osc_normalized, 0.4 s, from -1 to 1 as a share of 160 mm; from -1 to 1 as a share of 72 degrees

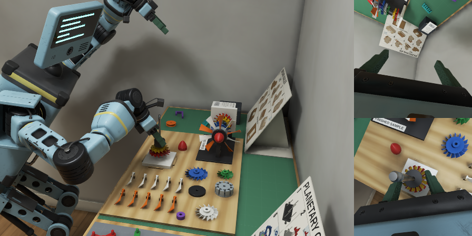R 566 -230 901, 51 17 -85, 31 -95 -1, 56. L 603 48 1267, 71 0 -71, 0 100 0, 110. Base. Camera 493 -1432 1503, 11 91 -39, 99 -11 2

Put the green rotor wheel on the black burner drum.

[-0.187, -0.191, 0.146, 0.000, 0.000, -0.035, 0.24, 0.000, 0.000, 0.000, 0.000, 0.000, 0.000, -1.00, 0.000, 0.000, 0.000]
